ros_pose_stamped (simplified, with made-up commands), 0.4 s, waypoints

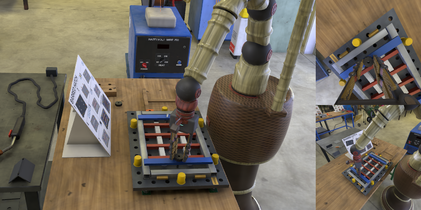R 430 400 108, 0 0 -100, 84 -54 0, 34. Base. Camera 694 1383 933, -14 -84 -52, -99 12 7
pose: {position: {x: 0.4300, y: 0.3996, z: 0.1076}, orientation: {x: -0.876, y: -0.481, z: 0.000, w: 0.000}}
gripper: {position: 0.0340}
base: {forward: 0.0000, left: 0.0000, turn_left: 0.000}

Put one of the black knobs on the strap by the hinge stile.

pose: {position: {x: 0.4289, y: 0.4001, z: 0.1067}, orientation: {x: -0.876, y: -0.482, z: 0.005, w: 0.003}}
gripper: {position: 0.0490}
base: {forward: -0.0001, left: 0.0000, turn_left: 0.000}
